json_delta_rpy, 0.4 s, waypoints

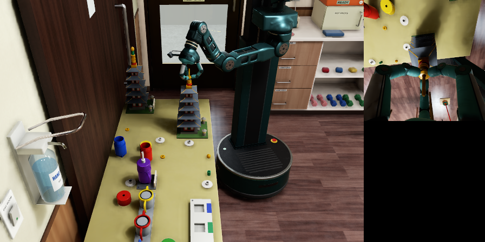R 253 -544 1035, 0 0 -100, -62 78 0, 17, tips 0 -18 135, 14 8 136, -14 8 136. Base. Camera 1679 -915 1808, -80 19 -57, 23 97 -1

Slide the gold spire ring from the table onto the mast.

{"arm": {"position": {"x": -0.1, "y": -0.1, "z": -9.1}, "rotation": {"roll": 0.1, "pitch": 0.0, "yaw": 0.0}, "grip": 0.07, "thumb": {"thumb_x": 0.0, "thumb_y": 1.0, "thumb_z": -0.1}, "index": {"index_x": -1.9, "index_y": -2.0, "index_z": -1.3}, "middle": {"middle_x": 2.0, "middle_y": -2.0, "middle_z": -1.1}}}
